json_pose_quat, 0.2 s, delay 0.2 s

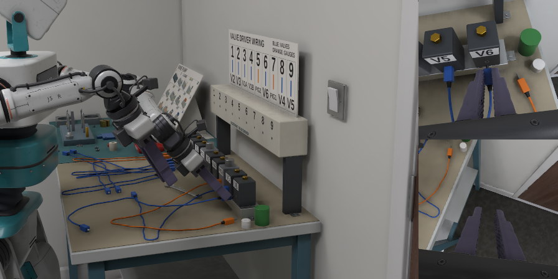R 504 -382 211, 44 24 -87, 48 -88 0, 23. L 627 -71 63, 62 19 -76, 30 -95 0, 13. Base. Camera 635 -1699 626, -3 97 -24, 100 2 -2
{"right": {"position": [0.504, -0.382, 0.211], "rotation": [0.064, -0.936, -0.240, -0.251], "gripper": 0.023}, "left": {"position": [0.627, -0.071, 0.063], "rotation": [0.053, -0.928, -0.141, -0.342], "gripper": 0.013}, "base": [0.000, 0.000, 0.000]}

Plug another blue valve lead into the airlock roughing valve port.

{"left": {"position": [0.631, -0.069, 0.062], "rotation": [0.047, -0.936, -0.143, -0.318], "gripper": 0.000}, "base": [0.000, 0.000, 0.001]}
